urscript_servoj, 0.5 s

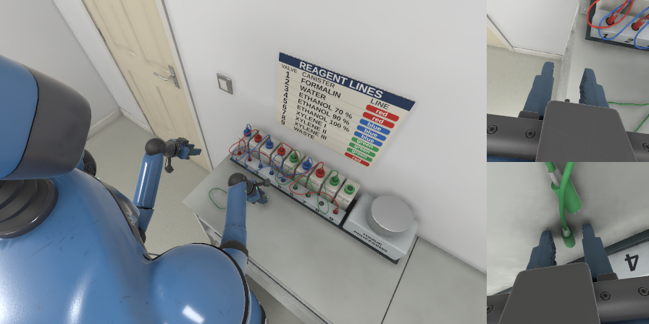R joints -38 20 61 -28 -75 -100, 531 4 17, 38 -28 -88, 60 80 0, 34. L joints 26 -12 128 18 -77 -24, 466 331 206, 67 0 -74, 0 -100 0, 34. Torso joints 786. Base. Camera 106 -301 1065, 41 39 -82, 62 -78 -6
servoj([-0.6553, 0.3404, 1.0726, -0.4865, -1.3036, -1.7394]) # right
rq_move(162) # right
servoj([0.4544, -0.2109, 2.2263, 0.3095, -1.3433, -0.4183]) # left
rq_move(164) # left
set_torso([0.786])
set_base([0.000, 0.000, 0.0000])

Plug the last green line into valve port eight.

servoj([-0.6558, 0.3421, 1.0628, -0.4874, -1.2975, -1.7354]) # right
rq_move(254) # right
servoj([0.4541, -0.2077, 2.2225, 0.3093, -1.3440, -0.4178]) # left
set_base([0.000, 0.000, 0.0001])
